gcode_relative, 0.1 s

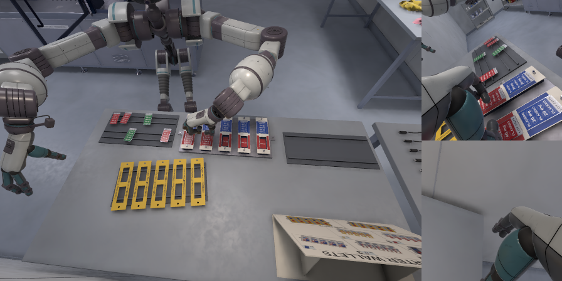R 948 -355 160, 0 0 -100, 86 -51 0, 119, tips 21 -14 152, 30 130 154, 6 130 155. L 761 186 61, 0 -1 -100, 17 99 -1, 23, tips 24 -28 133, 25 -88 135, 9 -55 84. Base. Camera 1284 214 761, -57 2 -82, 8 100 -3

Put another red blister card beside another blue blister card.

T2 G91 G1 X-6.6 Y-27.9 Z0.7 A0.2 B0.1 C-0.7 S23.0
T2 M100 (middle) 0.0 0.0 1.8
